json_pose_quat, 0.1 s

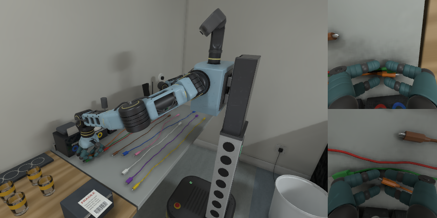R 456 -171 -5, 0 0 -100, -16 99 1, 8, tips 19 -12 109, 19 12 109, -19 12 109, -19 -12 109. L 458 490 2, 1 1 -100, 16 99 1, 8, tips 18 13 109, 19 -12 109, -19 -12 109, -19 11 108. Base. Camera -189 884 566, 47 -79 -40, -85 -52 2
{"right": {"position": [0.456, -0.171, -0.005], "rotation": [0.002, 0.078, -0.997, -0.002], "gripper": 0.008, "thumb": [0.019, -0.012, 0.109], "index": [0.019, 0.012, 0.109], "middle": [-0.019, 0.012, 0.109], "ring": [-0.019, -0.012, 0.109]}, "left": {"position": [0.458, 0.490, 0.002], "rotation": [0.006, 0.078, 0.997, 0.003], "gripper": 0.008, "thumb": [0.018, 0.013, 0.109], "index": [0.019, -0.012, 0.109], "middle": [-0.019, -0.012, 0.109], "ring": [-0.019, 0.011, 0.108]}, "base": [0.000, 0.000, 0.000]}

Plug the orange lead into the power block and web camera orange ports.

{"right": {"position": [0.450, -0.169, 0.011], "rotation": [0.002, 0.056, -0.998, -0.003], "gripper": 0.012, "thumb": [0.019, -0.016, 0.109], "index": [0.019, 0.016, 0.109], "middle": [-0.019, 0.016, 0.109], "ring": [-0.019, -0.016, 0.109]}, "left": {"position": [0.448, 0.489, 0.013], "rotation": [-0.001, 0.056, 0.998, 0.001], "gripper": 0.012, "thumb": [0.018, 0.016, 0.109], "index": [0.019, -0.016, 0.109], "middle": [-0.019, -0.016, 0.109], "ring": [-0.019, 0.027, 0.117]}}
